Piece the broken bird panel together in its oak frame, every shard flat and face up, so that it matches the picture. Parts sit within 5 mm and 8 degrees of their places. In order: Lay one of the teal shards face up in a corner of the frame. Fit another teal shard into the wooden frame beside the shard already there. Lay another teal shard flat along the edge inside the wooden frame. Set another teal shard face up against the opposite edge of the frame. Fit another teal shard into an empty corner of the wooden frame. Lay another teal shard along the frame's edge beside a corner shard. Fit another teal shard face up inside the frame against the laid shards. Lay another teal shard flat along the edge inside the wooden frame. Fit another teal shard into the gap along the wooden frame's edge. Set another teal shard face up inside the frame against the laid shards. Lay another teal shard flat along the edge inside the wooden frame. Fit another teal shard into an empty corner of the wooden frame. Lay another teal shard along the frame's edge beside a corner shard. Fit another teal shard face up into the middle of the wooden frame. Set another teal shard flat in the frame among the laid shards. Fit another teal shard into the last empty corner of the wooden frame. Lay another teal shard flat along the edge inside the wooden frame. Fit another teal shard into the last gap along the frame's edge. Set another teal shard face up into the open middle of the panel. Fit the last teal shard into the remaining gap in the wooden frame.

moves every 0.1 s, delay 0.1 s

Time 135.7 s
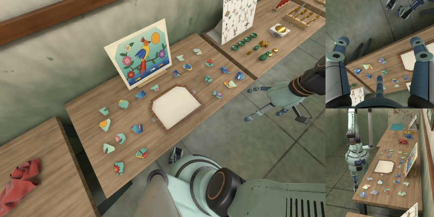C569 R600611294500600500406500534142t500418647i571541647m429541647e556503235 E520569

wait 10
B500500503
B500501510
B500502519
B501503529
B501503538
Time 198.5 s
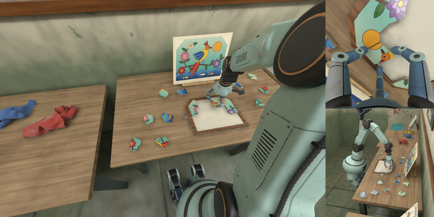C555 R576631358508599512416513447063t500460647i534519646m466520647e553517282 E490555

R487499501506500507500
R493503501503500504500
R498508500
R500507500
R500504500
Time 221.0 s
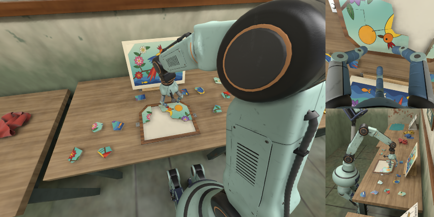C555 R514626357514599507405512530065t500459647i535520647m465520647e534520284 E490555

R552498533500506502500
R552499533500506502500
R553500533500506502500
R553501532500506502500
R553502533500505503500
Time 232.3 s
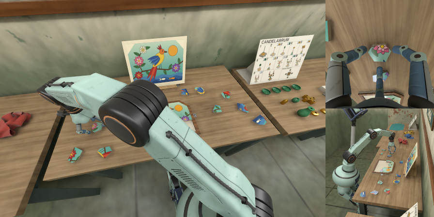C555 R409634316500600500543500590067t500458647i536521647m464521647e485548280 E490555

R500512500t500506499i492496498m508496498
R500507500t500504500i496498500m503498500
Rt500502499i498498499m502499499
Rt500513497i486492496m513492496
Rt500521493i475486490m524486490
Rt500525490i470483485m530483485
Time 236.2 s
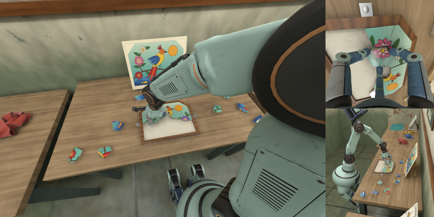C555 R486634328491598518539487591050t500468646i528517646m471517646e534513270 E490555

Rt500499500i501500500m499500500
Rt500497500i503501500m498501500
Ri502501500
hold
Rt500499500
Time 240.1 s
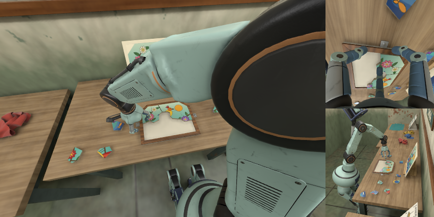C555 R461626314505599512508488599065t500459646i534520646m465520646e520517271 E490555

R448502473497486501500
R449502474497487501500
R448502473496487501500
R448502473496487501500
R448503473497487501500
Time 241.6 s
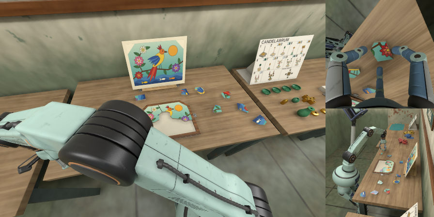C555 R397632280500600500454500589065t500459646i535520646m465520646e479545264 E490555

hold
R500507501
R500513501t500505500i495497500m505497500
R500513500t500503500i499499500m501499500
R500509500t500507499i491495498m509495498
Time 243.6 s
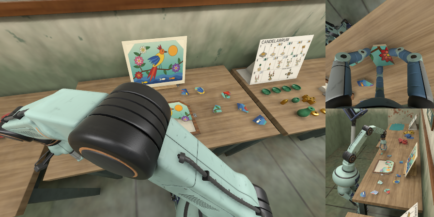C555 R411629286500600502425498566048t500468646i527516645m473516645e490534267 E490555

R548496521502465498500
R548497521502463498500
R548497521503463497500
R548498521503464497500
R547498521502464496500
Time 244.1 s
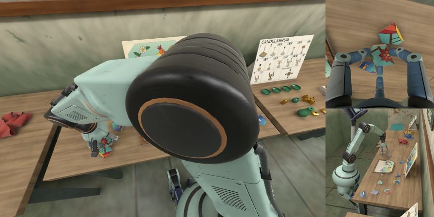C555 R438628298500600507400500504048t500468646i527516645m473516645e509522269 E490555

R548498522502464496500
R548499521502464496500
R548500521503464495500
R547501521503464495500
R544502520502466495500
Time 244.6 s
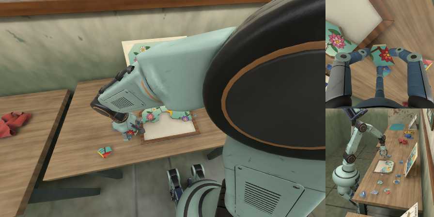C555 R464628310501599512421508440048t500468646i527516645m473516645e525515268 E490555

R537503516502472496500
R529504512502478496500
R519504508501486497500
R510503505500492498500
R504501502i474483487m526484487
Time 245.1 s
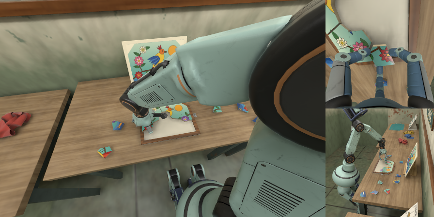C555 R478630316501599514448513416048t500468646i527516645m473516645e531513268 E490555

hold
hold
R500502500503499502500
R501504500505498504500
R501507499504499504500
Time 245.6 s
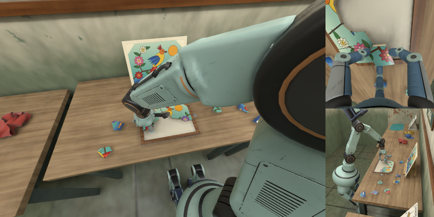C555 R478631316498598518449515415048t500468646i527516645m472516645e532512267 E490555

R500509499
R500508500
R500504500t500516494i480487491m520488491
Rt500506499i493495498m507496498
R500500500t500499500i501500500m499500500
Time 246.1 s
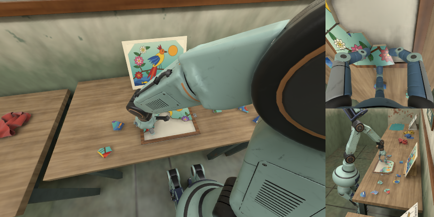C555 R478634316497598519449515415049t500467646i527516646m472516645e531513268 E490555

Rt500497500i502502500m497502500
Rm498501500
Ri501501500
hold
hold
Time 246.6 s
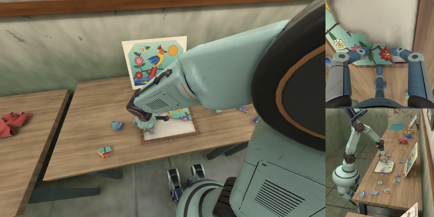C555 R478634316497598519449515415054t500464646i529518646m470517646e531513268 E490555

R498500501
R497500502t500501500
R496500503t500500501i502501500
R496500503t500499500
R497500502t500499500
R498500501
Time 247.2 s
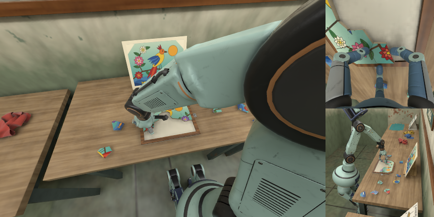C555 R477634318497598519449515415056t500464646i531518646m470517646e530513268 E490555

R498501501
Rt500501500
hold
hold
R501492500
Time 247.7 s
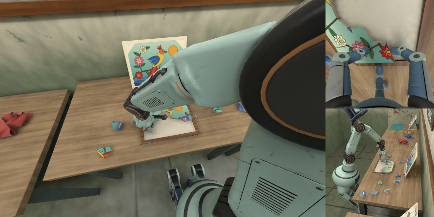C555 R476634318497598519449515415056t500464646i532518646m470517646e530514269 E490555

R501483501t500499500i499500501m499501500
R499483507499503500500
R496488516498507501500t500498500i501500500m498501500
R492493529496512502500m498501501
R489494542495518502500
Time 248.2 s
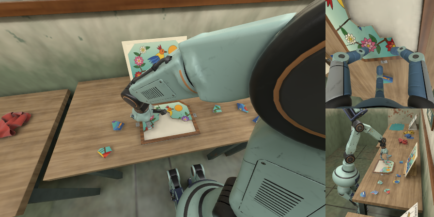C555 R474627325497599516440511421058t500463646i532519646m468518646e530514270 E490555

R486497553494523502500
R484501561494525502500
R483505563494526501500
R484507559494525501500
R487510550495522501500
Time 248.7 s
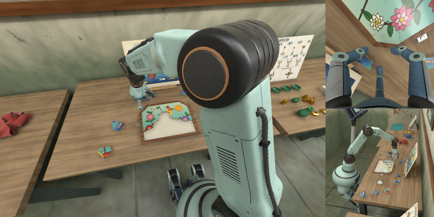C555 R466627355500600504411501455060t500462646i532519646m467519647e517531291 E490555

R490512539497517500500
R493510526498511500500
R496508515499506500500
R498504507
R500501502501501500500
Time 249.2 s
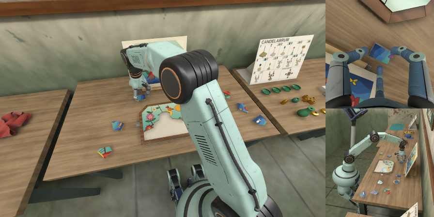C555 R463632368500600499404500473060t500462646i532519646m467519647e511544302 E490555

hold
hold
R499507499
R499513499t500505500i496498500m505497500
R500513500t500501500i498499500m503498499
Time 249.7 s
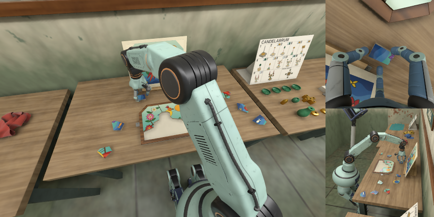C555 R463635368500600500404500473058t500463646i532518646m468518647e511544302 E490555

R500509500t500509498i488493497m512493496
R500505500t500504500i497498500m504498500
Rt500503501i501501501m502499501
Rt500503499i494497499m506497499
R500501500t500513495i481490493m517491493
Rt500521491i472484485m527485486
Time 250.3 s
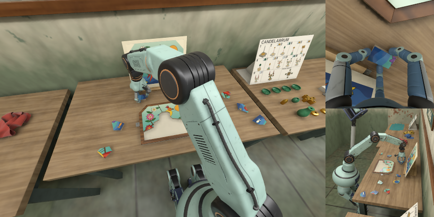C555 R463637368500600500404500473043t500470645i526515646m474514645e511545302 E490555

Ri472485485m527485485
R500499500m527486486
R500490500t500519492i473486486
R501481499
R506484495500504500500m527487486
R512490491500508499500
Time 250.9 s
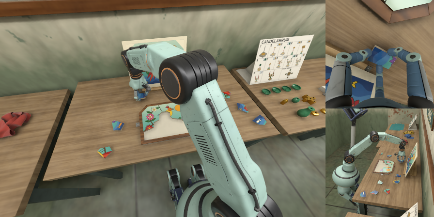C555 R464632367500600500403500475042t500471645i526514645m475513645e512542301 E490555

R522492484500515499500
R532491477500521499500
R541492469500527498500
R546494465500531498500
R548496464500532498500
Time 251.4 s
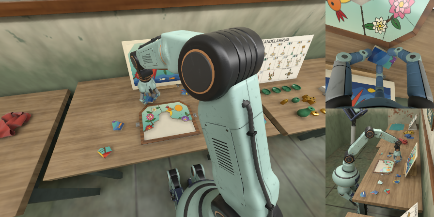C555 R482628354502600500402502518042t500471645i526514645m475514645e524526289 E490555

R549497464499533497500
R548498464499532497500
R548499464500532497500
R548499465501532497500i472487486m527488486
R548499465501533497500
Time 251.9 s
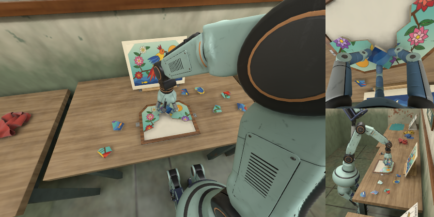C555 R509628334506600499430505571042t500471645i526514645m475514645e538514273 E490555

R547501465501532497500
R544503467501529497500
R538505471501525497500
R529506479500519498500
R519505486500513498500
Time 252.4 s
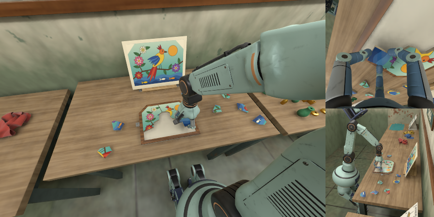C555 R531630318508600497474505597042t500471645i526514645m475514645e546508259 E490555

R511503492500508499500
R505501497
R501500499500501499500
hold
hold
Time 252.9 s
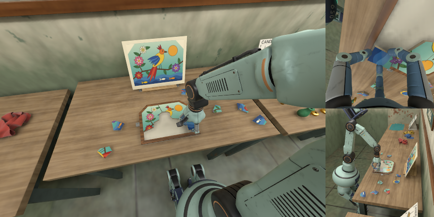C555 R534630315510599497482505598042t500471645i526514645m475514645e546508257 E490555

R500502500
R500504500
R500506499t500518493i471488486m528488486
R500508499
R500507500
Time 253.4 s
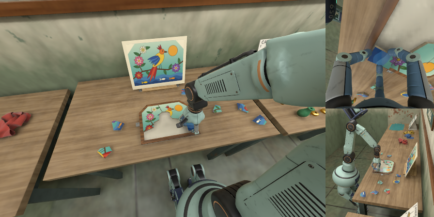C555 R534633315510599497482505598042t500472645i525515645m475514645e546508259 E490555

Rt500513495i478490490m522491490
R500501500t500504499i492496498m508497498
Rt500499500i501500500m499500500
Rt500497500i502501500m498501500
hold
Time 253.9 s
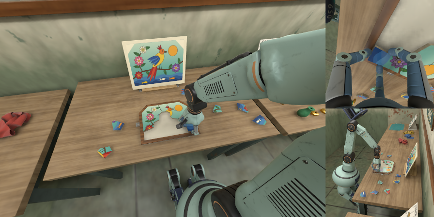C555 R534634315510599497482505598047t500469645i528516646m473515646e545509260 E490555

hold
hold
hold
R502500499
R504500498
R504500497
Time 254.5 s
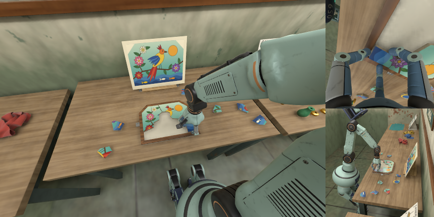C555 R535634315510599497482505598048t500468645i528516646m472515645e546509260 E490555

R503500498
hold
hold
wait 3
R501500499i498500499
hold
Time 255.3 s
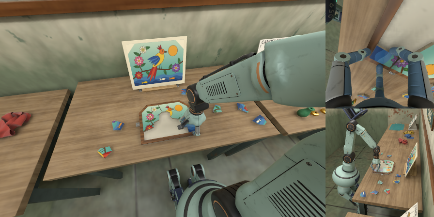C555 R536634314510599497482505598049t500468645i530517646m472515645e546508259 E490555

hold
Ri497498499
hold
R500499500
R500493501i496498499
R498486501t500495500i500500499m495503500
R493487501500498501500t500494501i503502501m494504501
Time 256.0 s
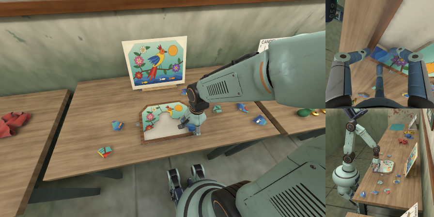C555 R535631314510599497482505598050t500467645i528516645m471516645e546508257 E490555

R485491501500496501500t500494501i505503501
R473493501500493501500i505503501m497502501
R462492502500490501500t500498501
R451493502499488502500i502501501m499501500
R444496502499486502500
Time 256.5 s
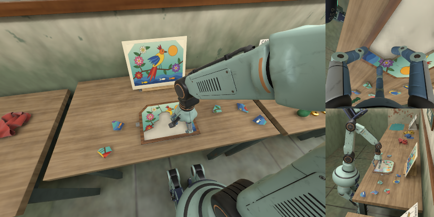C555 R518626315508600498467505594063t500461647i534520646m466519647e545508258 E490555

R442498502499486502500
R441500502499486503500
R442501502499485503500
R442501502500485503500
R441502502500485503500
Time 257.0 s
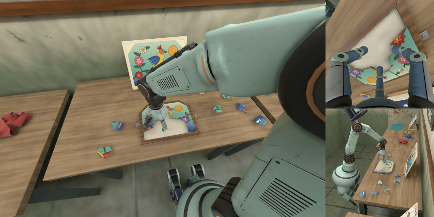C555 R487626316506600499442504582063t500461647i535520647m466520646e534513268 E490555

R441502502500485503500
R441503502500485503500
R442504502500486503500
R443507503500486503500
R446509502500486502500
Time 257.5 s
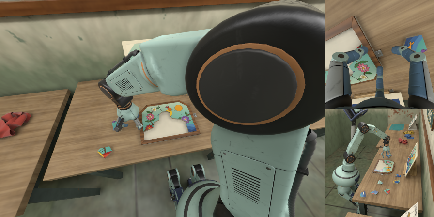C555 R454628316502600499422502563063t500461647i535520647m466520646e516521276 E490555

R455510502500489502500
R465510502500491502500
R477508501501494502500
R487505501501497501500
R494502501500499501500
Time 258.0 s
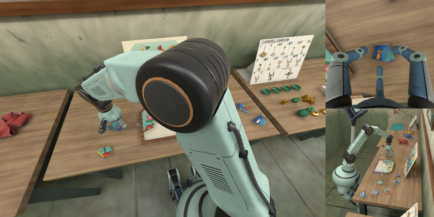C555 R438632317501600500414501551063t500461647i535520647m466520646e504529279 E490555

hold
hold
hold
R500507500
R500513500500499500500t500506500i495497500m505497500
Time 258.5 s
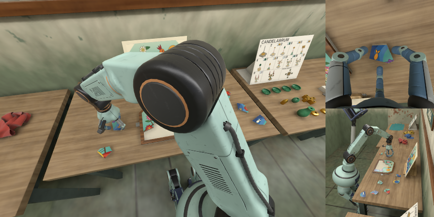C555 R437633317500600500414500551063t500461647i535520647m466520646e504530280 E490555

R501513500t500503499i497498499m503498499
R501509500t500510497i487492496m513493496
R500504500t500505500i496497500m504498500
Rt500503501i502501501m499501501
Rt500505499i492496498m508496498
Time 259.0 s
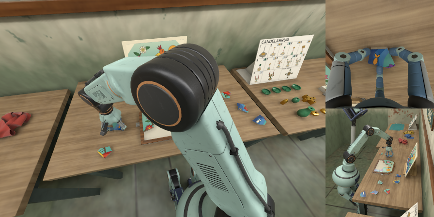C555 R437637317500600500413500550051t500468647i529517646m471517646e503531280 E490555

Rt500514495i480489492m520488492
Rt500522491i471483485m528483486
Rm527485487
R500499500i472484486m526486487
R500491500
R501482500
R507484500500503500500m526487487
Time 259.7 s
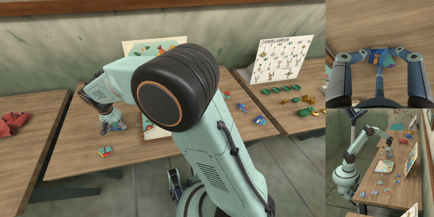C555 R437635317500600500413500550046t500469646i528516645m474515645e504530279 E490555

R515490499500506499500
R527493499500510498500
R538492498500514497500
R549492498500518497500
R555494498501521496500
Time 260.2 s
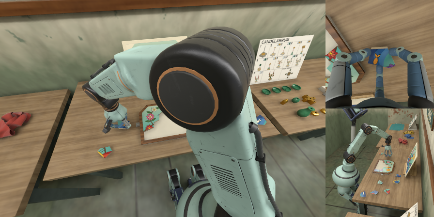C555 R451629316503600500424502565046t500469646i528516645m474515645e515522276 E490555

R557496497501522496500
R558498497501522496500
R558498497501522495500
R557498497501521495500
R557499498502521495500
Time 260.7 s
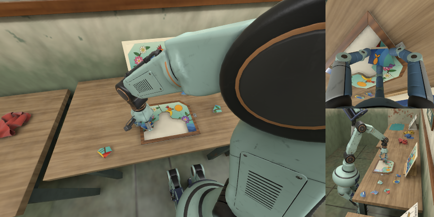C555 R483628315509600499457505590046t500469646i528516645m474515645e532513269 E490555

R558499498502522495500
R557500497503521495500
R554502497503520495500m527488487
R545504498502517496500
R534505499502513497500
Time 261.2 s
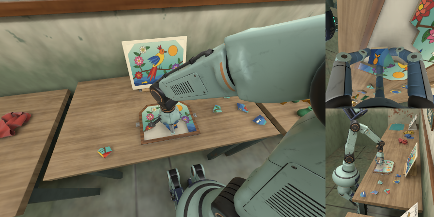C555 R514628314516599499495502600046t500469646i528516645m474515645e542509261 E490555

R523505500502509497500
R514503500501505498500
R506501500500502499500
hold
hold
